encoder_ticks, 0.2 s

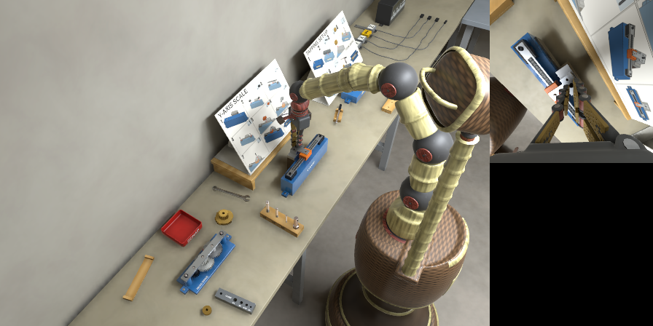R joints 12 3 29 96 0 51 114, 544 -114 141, 2 -1 -100, 81 -59 2, 7. Torso joints 166. Base. Camera 13 1050 1472, 38 -54 -75, -86 -51 -7
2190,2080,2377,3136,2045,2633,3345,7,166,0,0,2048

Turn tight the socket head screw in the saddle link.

2188,2080,2377,3138,2048,2635,3704,0,166,0,0,2048
